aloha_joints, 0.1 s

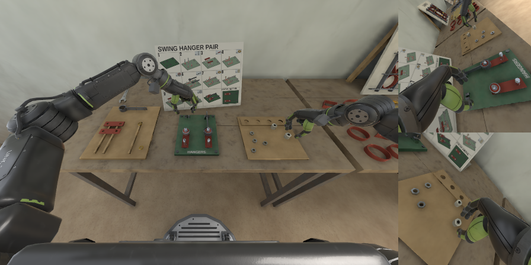R joints 108 85 -112 111 81 -50 14, 456 -391 44, 0 -1 -100, 97 25 0, 32, tips 15 24 124, 24 70 125, 7 71 125, -10 40 66, -21 39 60. L joints 83 32 -75 81 102 -67 -31, 539 58 87, -1 -3 -100, -23 97 -2, 48, tips 15 -15 124, 24 -78 125, 6 -78 125, -10 -40 66, -21 -39 60. Torso joints 328. Base. Head 0 50. Camera 99 -1 463, 64 0 -77, 0 -100 0
[1.454, 0.551, -1.303, 1.406, 1.777, -1.174, -0.539, 0.50, 0.015, -0.015, 0.124, 0.024, -0.078, 0.125, 0.006, -0.078, 0.125, -0.010, -0.040, 0.066, -0.021, -0.039, 0.060, 1.887, 1.491, -1.957, 1.932, 1.413, -0.868, 0.243, 0.33, 0.015, 0.024, 0.124, 0.024, 0.070, 0.125, 0.007, 0.071, 0.125, -0.010, 0.040, 0.066, -0.021, 0.039, 0.060, 0.328, 0.000, 0.000, 0.000, -0.001, 0.871]

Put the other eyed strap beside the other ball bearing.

[1.444, 0.636, -1.279, 1.392, 1.769, -1.187, -0.542, 0.50, 0.015, -0.015, 0.124, 0.024, -0.078, 0.125, 0.006, -0.078, 0.125, -0.010, -0.040, 0.066, -0.021, -0.039, 0.060, 1.888, 1.491, -1.956, 1.931, 1.415, -0.870, 0.242, 0.33, 0.015, 0.024, 0.124, 0.023, 0.071, 0.125, 0.007, 0.071, 0.126, -0.010, 0.040, 0.066, -0.021, 0.039, 0.059, 0.328, 0.000, 0.000, 0.000, -0.001, 0.871]
